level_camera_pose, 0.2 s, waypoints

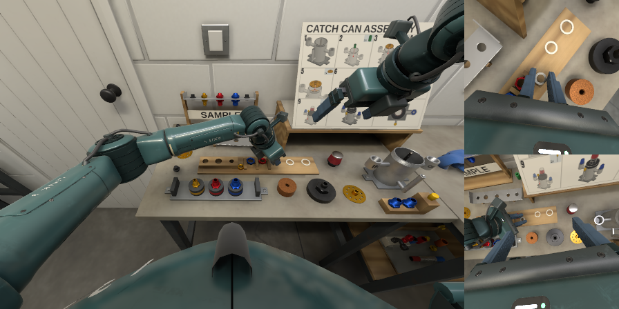R 249 212 331, -5 87 49, 100 0 9, 110. L 143 424 392, 44 87 22, 44 0 -90, 22. Base. Head 0 46. Camera 472, 0 72 70, 100 0 0
R562553333495587549600500509110 L536606348544587522544500410022 B500500500 E500500

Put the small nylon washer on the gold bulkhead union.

R562553333495587550600500509110 L519599342535587534569500427017 B499500500 E499500
